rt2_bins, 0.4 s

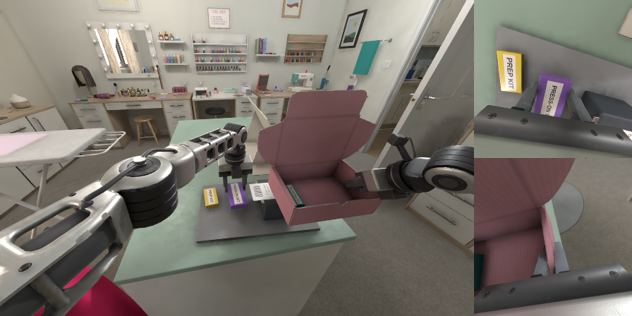R 428 -395 150, 68 2 -74, 2 -100 -1, 9. L 557 -66 59, 0 0 -100, 3 -100 0, 54. Base. Head -8 32. Camera 129 -13 457, 84 -12 -53, -14 -99 0

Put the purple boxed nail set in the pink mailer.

0 128 128 128 128 128 128 255 128 128 136 128 128 128 153 128 128 128 128 128
